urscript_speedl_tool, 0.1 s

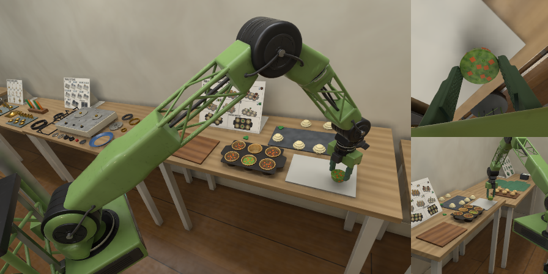R 416 759 664, 0 100 0, 42 0 -91, 56. Base. Camera 822, -11 58 81, 98 18 0

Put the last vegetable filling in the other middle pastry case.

speedl(in_tool([-0.090, -0.216, -0.025, 0.00, 0.00, 0.00]), a=5)
rq_move(142)
set_base([0.000, 0.000, 0.00])
